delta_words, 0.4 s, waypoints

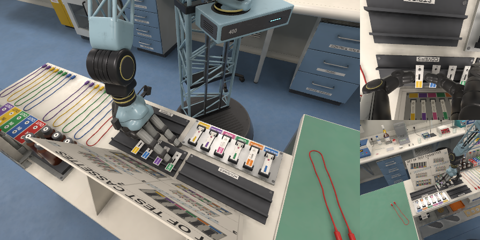R -153 537 387, 5 100 -3, 87 -6 -50, 20, tips 0 -23 158, 30 122 159, 0 20 160, -30 125 157. Camera 565, -4 75 66, 100 5 0

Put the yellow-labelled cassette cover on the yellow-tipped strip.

R right 1 down 12 open 1t500500500i500504496m500500500r500500500
